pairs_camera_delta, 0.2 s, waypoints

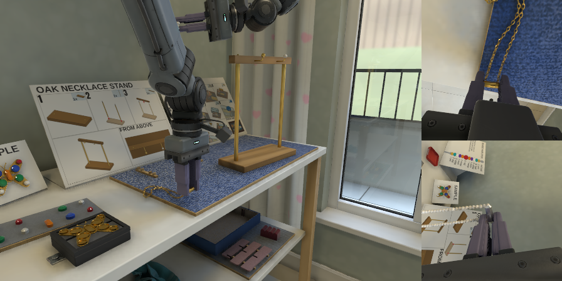R -76 -277 697, -96 20 -18, -14 -95 -27, 9. L -50 105 655, 0 97 25, 60 -20 78, 25. Base. Camera 1108, 0 -97 -24

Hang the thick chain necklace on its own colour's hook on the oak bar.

R: position x=+0 y=+0 z=+0 rotation rx=+0.3 ry=+0.6 rz=-0.3 grip=-9 | L: position x=-44 y=-69 z=+2 rotation rx=+0.6 ry=-6.3 rz=-0.1 grip=-7 | base forward=+0 left=+0 turn_left=+0.0
